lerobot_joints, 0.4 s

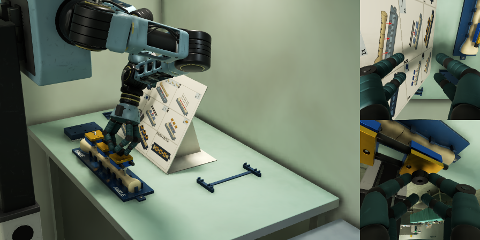R joints 73 8 -116 100 -84 79 -28, 212 -33 121, -44 -26 -86, 50 -87 1, 23, tips 18 -19 131, 19 20 131, -19 9 128, -19 -10 128. L joints 86 54 -102 114 -100 76 -119, 423 198 220, 1 0 -100, -100 1 -1, 48, tips 19 32 131, 19 -32 131, -19 -32 131, -19 32 131. Torso joints 908. Base. Camera -403 -1366 795, 49 79 -37, 85 -53 0
{"right_j1.pos": 73.1, "right_j2.pos": 8.3, "right_j3.pos": -116.2, "right_j4.pos": 99.8, "right_j5.pos": -84.2, "right_j6.pos": 79.1, "right_j7.pos": -28.1, "right_grip.pos": 21, "right_thumb_x.pos": 18.5, "right_thumb_y.pos": -19.4, "right_thumb_z.pos": 130.9, "right_index_x.pos": 18.6, "right_index_y.pos": 19.9, "right_index_z.pos": 131.0, "right_middle_x.pos": -18.6, "right_middle_y.pos": 9.4, "right_middle_z.pos": 127.7, "right_ring_x.pos": -18.6, "right_ring_y.pos": -9.5, "right_ring_z.pos": 127.8, "left_j1.pos": 85.6, "left_j2.pos": 54.2, "left_j3.pos": -102.4, "left_j4.pos": 114.2, "left_j5.pos": -99.6, "left_j6.pos": 76.4, "left_j7.pos": -119.2, "left_grip.pos": 43, "left_thumb_x.pos": 18.7, "left_thumb_y.pos": 31.8, "left_thumb_z.pos": 131.5, "left_index_x.pos": 18.6, "left_index_y.pos": -32.1, "left_index_z.pos": 131.0, "left_middle_x.pos": -18.6, "left_middle_y.pos": -31.9, "left_middle_z.pos": 131.2, "left_ring_x.pos": -18.6, "left_ring_y.pos": 32.2, "left_ring_z.pos": 131.1, "t1.pos": 908.3, "forward.pos": 0.0, "left.pos": 0.0, "turn_left.pos": 0.0}

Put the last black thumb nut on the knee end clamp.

{"right_j1.pos": 73.2, "right_j2.pos": 8.4, "right_j3.pos": -116.2, "right_j4.pos": 99.8, "right_j5.pos": -84.2, "right_j6.pos": 79.1, "right_j7.pos": -28.1, "right_grip.pos": 35, "right_thumb_x.pos": 18.5, "right_thumb_y.pos": -28.0, "right_thumb_z.pos": 130.9, "right_index_x.pos": 18.6, "right_index_y.pos": 27.4, "right_index_z.pos": 131.0, "right_middle_x.pos": -18.6, "right_middle_y.pos": 25.9, "right_middle_z.pos": 130.2, "right_ring_x.pos": -18.6, "right_ring_y.pos": -25.5, "right_ring_z.pos": 130.3, "left_j1.pos": 85.6, "left_j2.pos": 54.2, "left_j3.pos": -102.4, "left_j4.pos": 114.2, "left_j5.pos": -99.6, "left_j6.pos": 76.4, "left_j7.pos": -119.3, "left_grip.pos": 16, "left_thumb_x.pos": 18.7, "left_thumb_y.pos": 21.7, "left_thumb_z.pos": 128.8, "left_index_x.pos": 18.6, "left_index_y.pos": -19.2, "left_index_z.pos": 128.3, "left_middle_x.pos": -18.6, "left_middle_y.pos": -19.1, "left_middle_z.pos": 128.5, "left_ring_x.pos": -18.6, "left_ring_y.pos": 19.3, "left_ring_z.pos": 128.4, "t1.pos": 908.3, "forward.pos": 0.1, "left.pos": 0.0, "turn_left.pos": 0.0}
